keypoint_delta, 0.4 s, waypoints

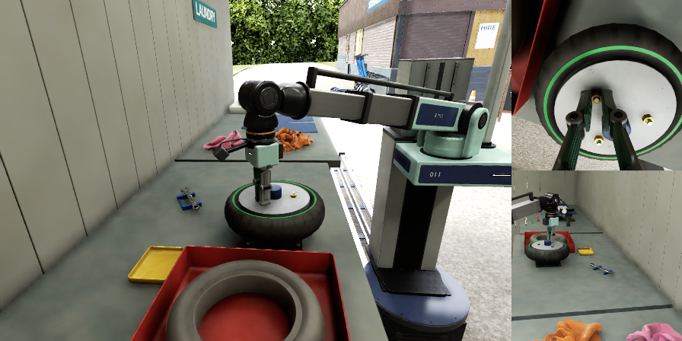R 6 303 616, 0 100 0, -40 0 92, 12. Base. Camera 429, -1 36 93, 100 3 0

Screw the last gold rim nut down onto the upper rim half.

R499500501475500511523500486 B500500500
